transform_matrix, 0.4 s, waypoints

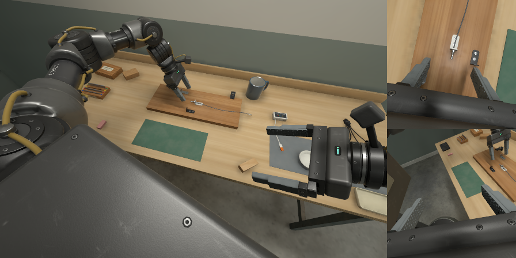R 320 -2 299, -9 87 -49, 100 9 -2, 110. L 575 386 76, 14 -45 -88, -95 -30 0, 79. Camera 111 40 595, 48 31 -82, 55 -84 0
right matrix: -0.026 0.995 -0.094 0.320 0.491 0.095 0.866 -0.002 0.871 -0.023 -0.491 0.299; gripper: 0.110
left matrix: 0.268 -0.953 0.138 0.575 -0.843 -0.302 -0.446 0.386 0.467 0.003 -0.884 0.076; gripper: 0.079

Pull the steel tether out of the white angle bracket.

right matrix: -0.026 0.995 -0.095 0.320 0.491 0.095 0.866 -0.002 0.871 -0.024 -0.491 0.299
left matrix: 0.261 -0.955 0.142 0.582 -0.841 -0.297 -0.451 0.361 0.473 -0.002 -0.881 0.032; gripper: 0.020
